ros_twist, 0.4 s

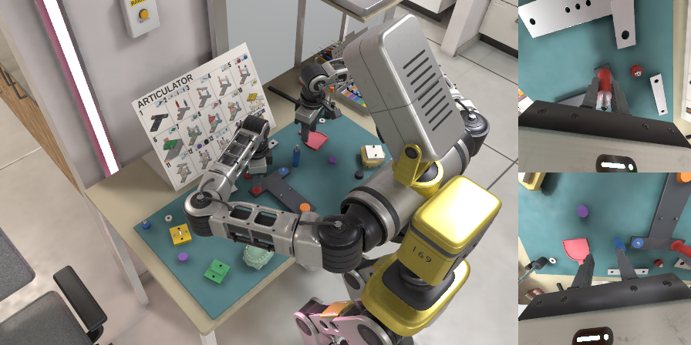R 431 -113 133, 0 -1 -100, -28 96 -1, 40. L 441 92 74, 0 0 -100, 81 -58 0, 21. Base. Camera -203 657 1138, 48 -43 -77, -67 -74 -1

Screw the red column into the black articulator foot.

right_twist: {linear: {x: 0.000, y: 0.000, z: 0.000}, angular: {x: 0.00, y: 0.00, z: 0.00}}
right_gripper: {position: 0.040}
left_twist: {linear: {x: 0.000, y: 0.001, z: 0.000}, angular: {x: 0.00, y: 0.00, z: -2.22}}
left_gripper: {position: 0.000}
cmd_vel: {linear: {x: 0.000, y: 0.000}, angular: {z: 0.000}}
